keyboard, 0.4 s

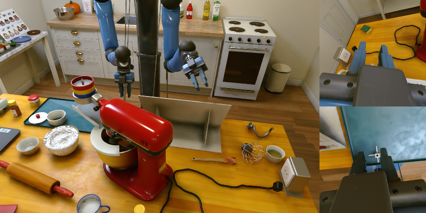R -181 669 1004, 0 98 -19, -99 3 12, 30. L 176 476 789, 20 34 -92, -84 54 2, 27. Base. Camera 837, 0 60 80, 100 -1 0

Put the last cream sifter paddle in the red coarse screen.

R> d6 f85 w48 i9 e3
